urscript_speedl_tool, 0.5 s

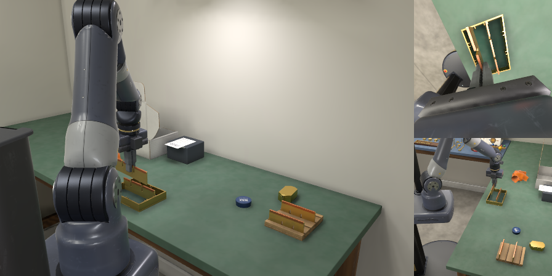R -245 472 1095, -3 100 4, 65 0 76, 3. Base. Camera 1412, 0 32 95, 100 0 0

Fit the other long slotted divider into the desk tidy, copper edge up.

speedl(in_tool([0.009, -0.006, 0.040, 0.00, 0.00, -0.01]), a=5)
rq_move(254)
set_base([0.000, 0.000, 0.000])
